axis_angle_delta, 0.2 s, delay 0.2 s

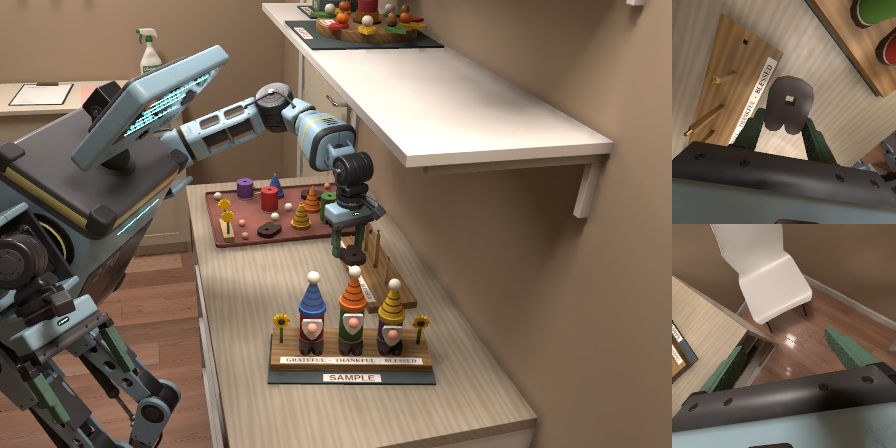R 367 -471 267, 55 -14 -82, -25 -97 0, 110. L 577 224 145, -1 1 -100, -69 -73 0, 51. Base. Camera 840 -1062 920, -20 86 -48, 97 25 5

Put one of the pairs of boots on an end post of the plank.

right position: 0.0 0.0 0.0
left position: 4.0 3.4 0.5; rotation: 0.00 -0.01 1.00 44.9; gripper: 4.2
base: 0.0 0.0 0.0
